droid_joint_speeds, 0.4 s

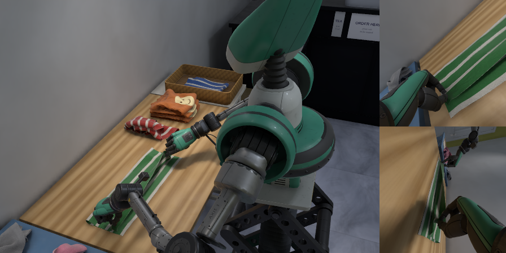R joints 10 63 -44 118 5 -11 -5, 450 -158 38, 72 0 -69, 22 95 23, 0, tips 16 42 122, 16 56 124, 7 45 63, -10 43 56, -22 42 51. L joints 25 59 -43 111 33 -54 41, 480 238 28, 0 -1 -100, -99 14 0, 0, tips 15 -42 123, 16 -55 125, 7 -45 63, -11 -43 56, -22 -41 51. Torso joints 281. Base. Camera -95 968 978, 31 -78 -55, -94 -35 -3

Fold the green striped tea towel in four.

[-0.08, -0.01, 0.06, 0.01, -0.06, 0.01, 0.00, 1.00, 0.000, 0.000, 0.000, 0.000, 0.000, 0.000, 0.000, 0.000, 0.000, 0.000, 0.000, 0.000, 0.000, 0.000, 0.000, 0.00, 0.00, 0.00, -0.01, 0.00, 0.00, 0.00, 1.00, 0.000, 0.000, 0.000, 0.000, 0.000, 0.000, 0.000, 0.000, 0.000, 0.000, 0.000, 0.000, 0.000, 0.000, 0.000, 0.000, 0.000, 0.000, 0.000]
